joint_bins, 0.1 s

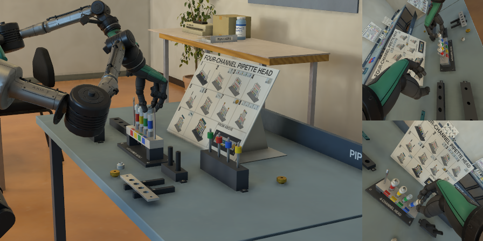R joints 74 31 -57 102 45 -88 45, 565 -62 158, -1 -1 -100, 98 19 -1, 14, tips 15 30 125, 24 59 125, 6 59 125, -10 41 61, -21 40 55. L joints 93 52 -68 84 102 -75 -29, 579 206 221, 0 0 -100, -51 86 0, 33, tips 15 -23 125, 23 -71 125, 6 -71 126, -10 -40 66, -21 -39 60. Torso joints 231. Base. Camera -67 -1651 548, 41 88 -24, 91 -42 0

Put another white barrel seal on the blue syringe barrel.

127 128 128 128 127 129 128 0 128 128 128 128 128 128 128 128 128 128 128 128 128 128 128 128 128 128 128 128 128 128 90 128 128 128 128 128 128 128 128 128 128 128 128 128 128 128 128 128 128 128
